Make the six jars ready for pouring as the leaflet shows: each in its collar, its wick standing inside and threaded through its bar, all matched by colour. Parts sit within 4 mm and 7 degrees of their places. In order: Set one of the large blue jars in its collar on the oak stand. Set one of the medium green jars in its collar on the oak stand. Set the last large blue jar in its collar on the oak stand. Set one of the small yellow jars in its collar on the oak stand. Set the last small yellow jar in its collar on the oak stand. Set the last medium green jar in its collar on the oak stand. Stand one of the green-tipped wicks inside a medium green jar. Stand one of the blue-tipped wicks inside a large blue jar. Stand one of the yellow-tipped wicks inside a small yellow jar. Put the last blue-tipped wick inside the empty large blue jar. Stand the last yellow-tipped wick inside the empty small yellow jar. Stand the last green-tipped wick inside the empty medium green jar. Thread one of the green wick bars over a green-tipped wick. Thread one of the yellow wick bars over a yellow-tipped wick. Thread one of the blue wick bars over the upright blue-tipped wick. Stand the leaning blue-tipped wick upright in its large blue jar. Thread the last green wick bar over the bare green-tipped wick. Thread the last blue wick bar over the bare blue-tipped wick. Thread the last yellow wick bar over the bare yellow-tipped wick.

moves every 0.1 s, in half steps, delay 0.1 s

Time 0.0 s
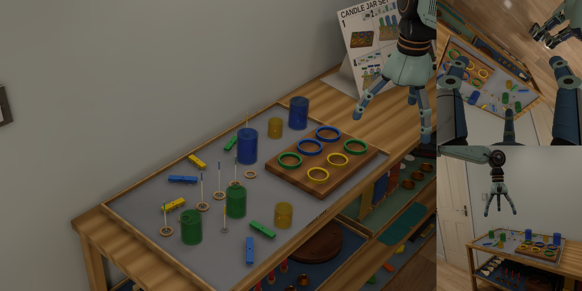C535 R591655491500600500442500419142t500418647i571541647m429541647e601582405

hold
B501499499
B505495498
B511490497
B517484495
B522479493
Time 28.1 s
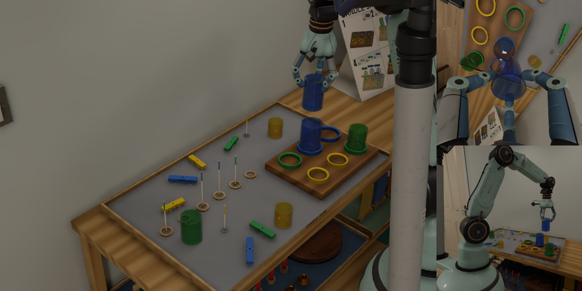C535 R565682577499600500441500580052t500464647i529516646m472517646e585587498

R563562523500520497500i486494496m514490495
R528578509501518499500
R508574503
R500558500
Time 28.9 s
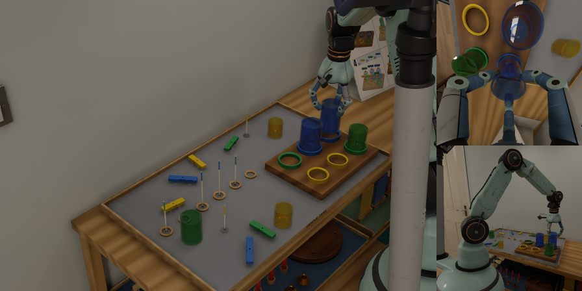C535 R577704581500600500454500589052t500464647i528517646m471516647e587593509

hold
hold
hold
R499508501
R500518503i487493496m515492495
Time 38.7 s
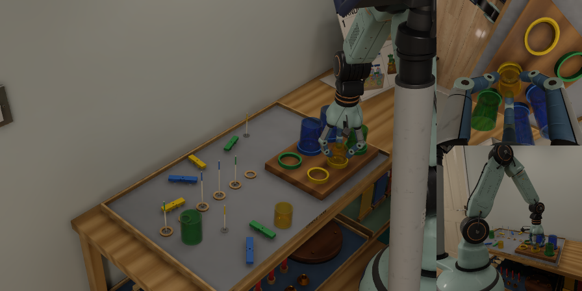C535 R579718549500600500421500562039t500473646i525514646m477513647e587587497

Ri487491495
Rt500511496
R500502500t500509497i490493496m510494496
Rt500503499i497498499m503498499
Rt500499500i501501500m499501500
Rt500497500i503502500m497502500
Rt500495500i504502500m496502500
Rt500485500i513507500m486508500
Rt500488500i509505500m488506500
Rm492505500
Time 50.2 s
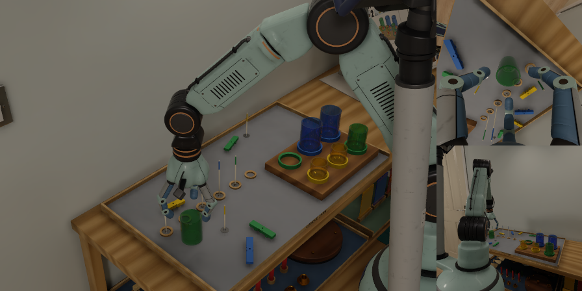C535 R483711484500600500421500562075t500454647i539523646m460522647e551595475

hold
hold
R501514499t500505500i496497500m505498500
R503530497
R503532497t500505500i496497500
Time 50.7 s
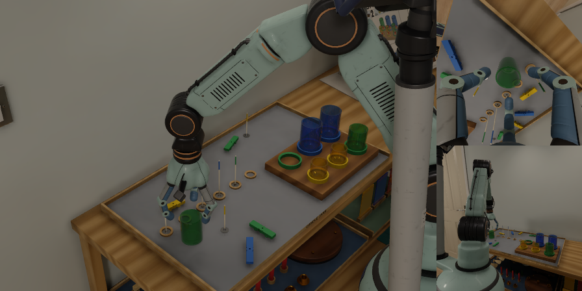C535 R484713483500600500421500562071t500457647i538522647m462522647e551595475

R501528499t500505500i496498500m505497500
R501522501t500505500i496498500m505497500
R501516501t500505500i496498500m505497500
R500508500t500505500i496498500m505497500
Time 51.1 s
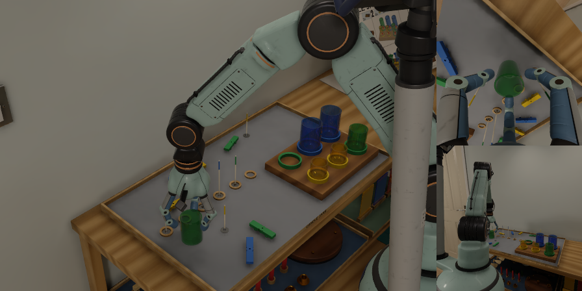C535 R484719483500600500421500562059t500463647i533519647m468519647e548597476

Rt500505500i496497500m505497500
Rt500505500i496497500m505497500
Rt500501500i496498500m505497500
Ri496498500m501499500
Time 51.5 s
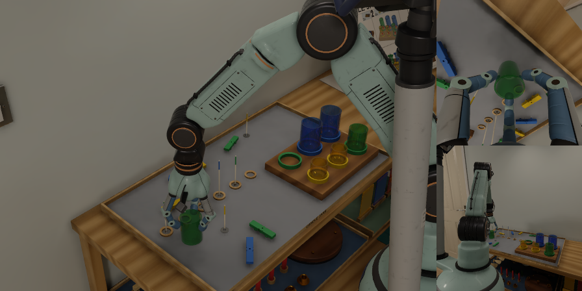C535 R484720483500600500421500562048t500468647i529516647m473516647e547598476

Rt500504499i497499499m504498498
Rt500509497i492496497m509495496
Rt500513496i487493495m515492494
Rt500513496i486492495m515491494
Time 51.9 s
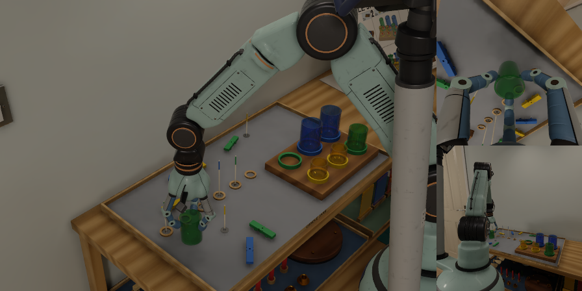C535 R484720483500600500421500562046t500469646i528516646m474515647e547598476

R500500500t500512496
R500496500
R501476501i487491495
R505450506
R518424519
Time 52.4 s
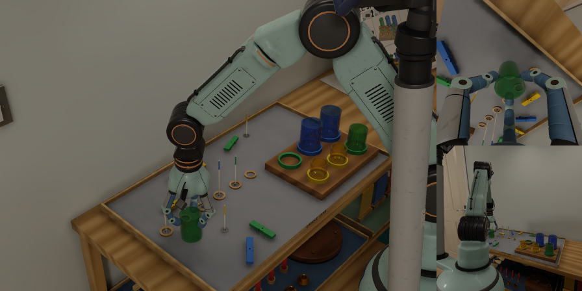C535 R484716483500600500421500562045t500470646i527516646m475515646e549597476

R536410535
R556416557
R570434574
R581458586
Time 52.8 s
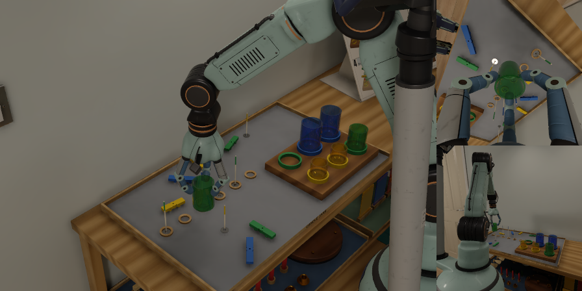C535 R493699493500600500421500562045t500470646i528516646m475515646e562588476

R586476592
R588490593
R591496593
R589500592
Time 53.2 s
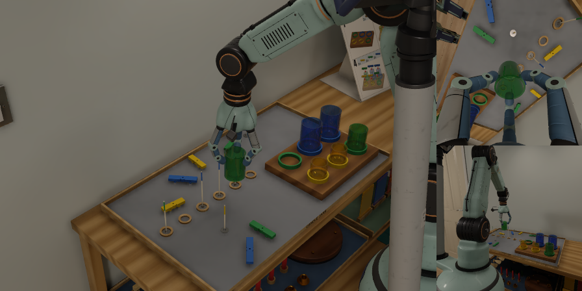C535 R512694512499600499421500562045t500470646i528516646m475515646e575583478

R588502593
R591506596
R589514595
R585528590
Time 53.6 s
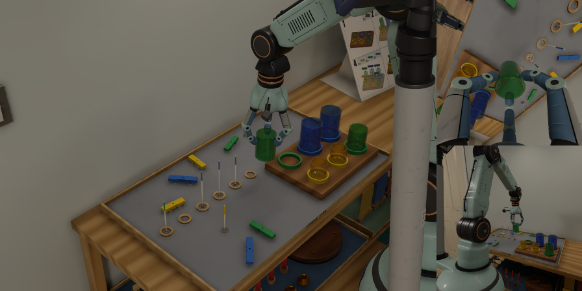C535 R531695532499600499421500562045t500470646i528516646m475515646e581582481

R580540584
R559548563
R534552536
R516542517
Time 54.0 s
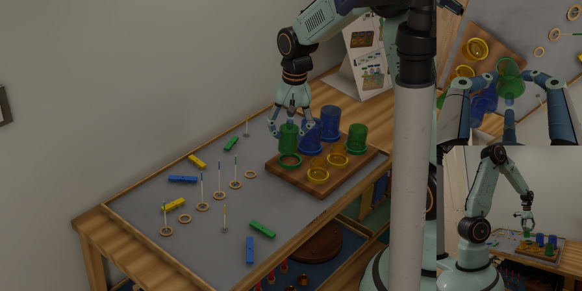C535 R545703548499600499421500562045t500470646i528516646m475515646e581585489

R505526506
hold
hold
R500500500
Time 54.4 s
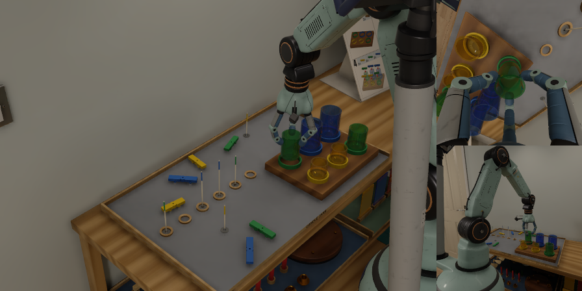C535 R547708549500600500421500562045t500470646i528516646m475515646e579587493

hold
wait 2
R501510501m513490495
R503518500
R503522500
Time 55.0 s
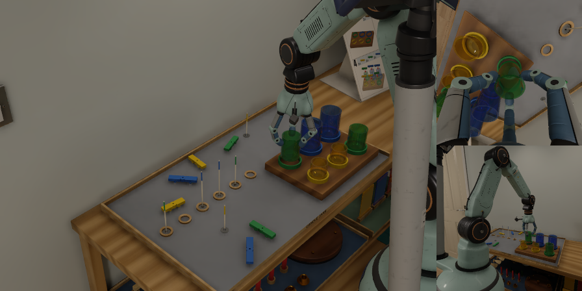C535 R547710549500600500421500562045t500470646i528516646m475515646e579587493

R501518501
R500516500
R500514500
R500508500
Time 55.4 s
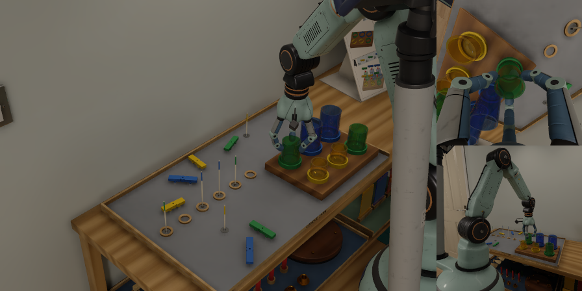C535 R547714549500600500421500562045t500470646i527516646m474515647e577589496

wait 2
Rt500508497i490493496m510493496
Rt500503499i496498499m504498499
Rt500499500i501501500m499501500
Rt500497500i503502500m497502500
Rt500495500i504502500m496502500
R500502500t500491500i508504500m491505500
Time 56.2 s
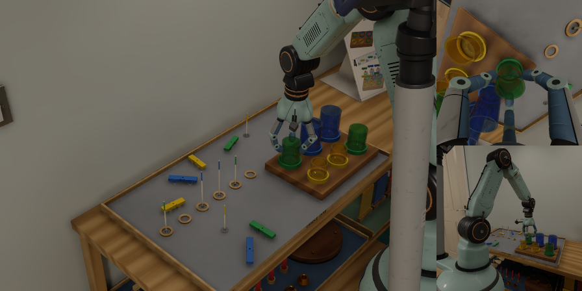C535 R547714549500600500421500562050t500467646i530517646m472516647e577589496

Rt500494500i505503500m493504500
hold
Rm499501500
R500498500
R500496500
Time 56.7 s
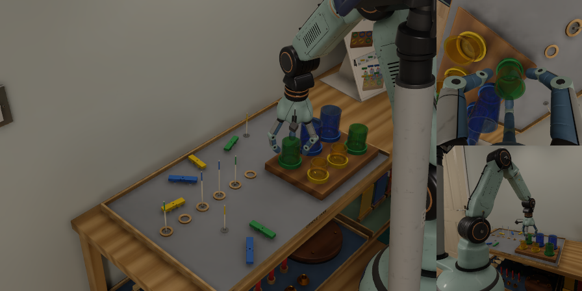C535 R547714549500600500421500562065t500460646i535520646m465520647e577589496

R500484500
R500472500
R500462500
R500460500
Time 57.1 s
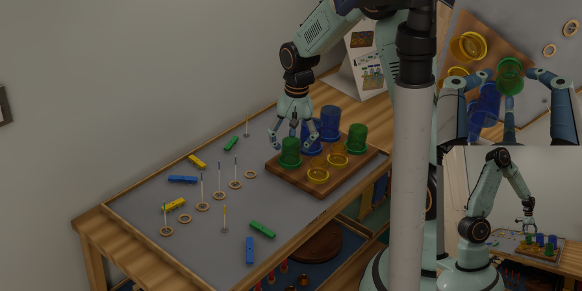C535 R547711549500600500421500562065t500460646i535520646m465520647e578588494

R500474500
hold
hold
R500500500
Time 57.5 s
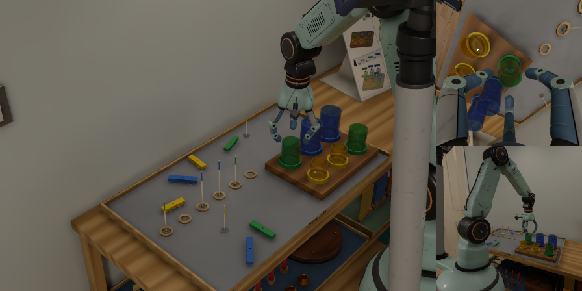C535 R547705549500600500421500562065t500460646i535520646m465520647e580586491

R497496497t500506500i495497500m505497500
R482484492t500512500i490494500m511493500
R461472482500502500500t500512500i490494500
R429474468500506500500t500512500i490494500m511493500
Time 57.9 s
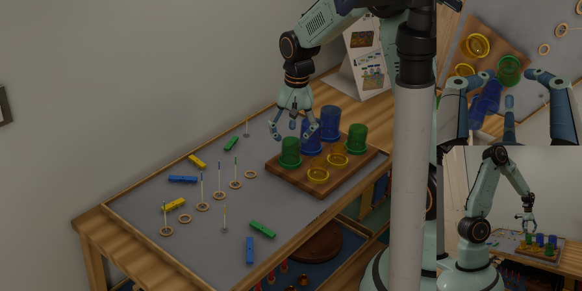C535 R545704548500600500421500562054t500466647i531518646m470518647e580586491

R402482455500508500500t500505500i492495500m505497499
R387494447500508500500t500505500i496498500m505497499
R388502449500510500500t500501500i499500500m502499500
R407510456499508501500t500504498i496498498m506497498
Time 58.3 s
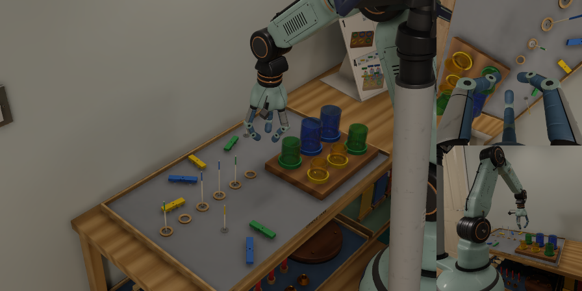C535 R526700540501600501425500566032t500476647i521512646m479512646e575586488

R432516468499506501500t500501500i499500500m500501500
R461518482t500504499i495497498m504498498
R482516492500502503500t500506498i492495497m507496497
Rt500509497i489493495m511493495
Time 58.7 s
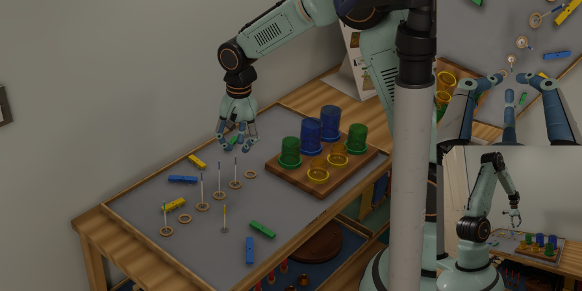C535 R511703532501600500428501569026t500479646i519511646m482511646e567590489

R499502499t500496501i503502502m497502502
hold
Rt500493503
Rt500498501
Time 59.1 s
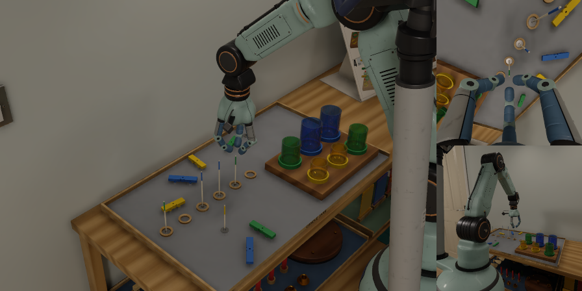C535 R510704532500600500428500570021t500480645i516509645m485509645e567590489

hold
hold
R500516497t500505500i496498500m504497500
R499532496
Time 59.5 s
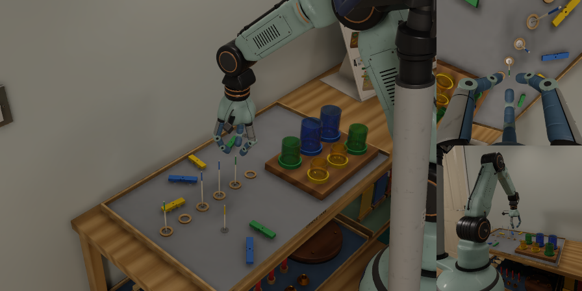C535 R510704532500600500428500570027t500478646i519511646m482511646e567590489

R500536497t500505500i496497500
R500530500t500505500i496497500m504498500
R500524500t500505500i496497500m504498500
R500518500t500505500i496498500m504498500
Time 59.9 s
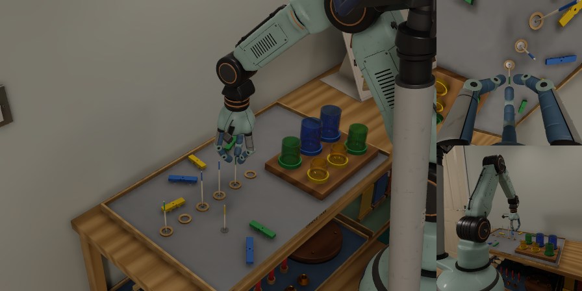C535 R510711531500600500428500570015t500485647i514508647m486508647e564592491

Rt500505500i496498500m504497500
R500502500t500505500i496498500m504497500
Rt500505500i496497500m504497500
Rt500505500i496497500m505498500
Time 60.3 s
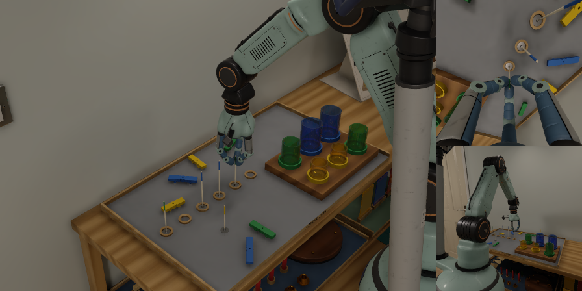C535 R510713531500600500428500570004t500491647i509505647m491505647e563593492

Rt500504500i495497500m505498500
Rt500502499i497499498m503499498
Rt500503497i495497496m505497496
hold
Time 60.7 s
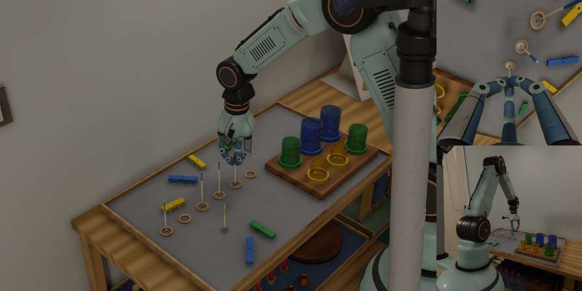C535 R510713531500600500428500570000t500494647i508504647m493504647e563593492

R500498500t500503498i496498497m504497497
R503478500m504498498
R506450503
R517422506
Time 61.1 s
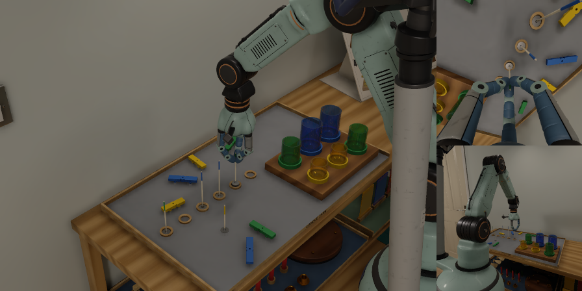C535 R510709531500600500428500570000t500494646i508504646m493504646e564592491

R534408512
R557408523
R581418534
R598442540
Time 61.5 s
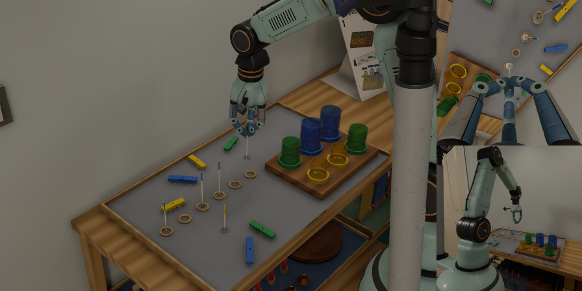C535 R520690535499600500428499570000t500494646i508504646m493504646e574585485

R609462543
R615482546
R616494547
R619500547
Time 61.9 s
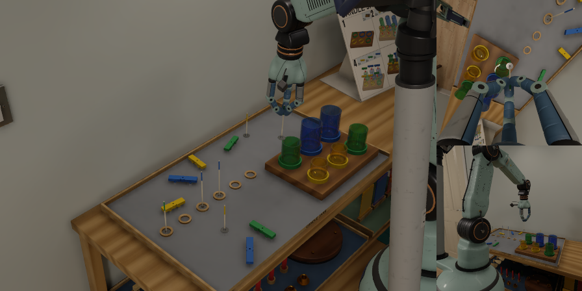C535 R543683545499600500428499570000t500494646i508504646m493504646e585581480

R619502547
R619502547
R619504547
R616506547
